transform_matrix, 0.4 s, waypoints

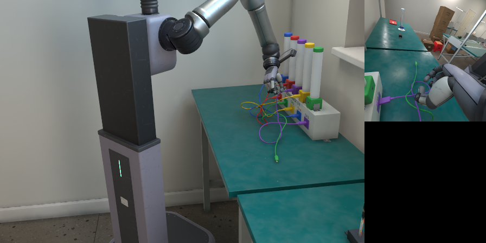R 355 -378 161, 4 -49 -87, -100 -9 0, 7, tips 15 25 90, 15 53 92, 5 36 62, -8 34 56. Base. Camera -905 -1135 653, 64 67 -38, 70 -71 -5
matrix: 0.077 -0.996 0.043 0.355 -0.865 -0.088 -0.495 -0.378 0.497 0.001 -0.868 0.161; gripper: 0.007; thumb: 0.015 0.025 0.090; index: 0.015 0.053 0.092; middle: 0.005 0.036 0.062; ring: -0.008 0.034 0.056
base: 0.000 0.000 0.000

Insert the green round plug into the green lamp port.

matrix: -0.387 -0.894 -0.224 0.257 -0.771 0.447 -0.454 -0.429 0.506 -0.003 -0.862 0.133; middle: 0.005 0.037 0.062; ring: -0.008 0.034 0.055
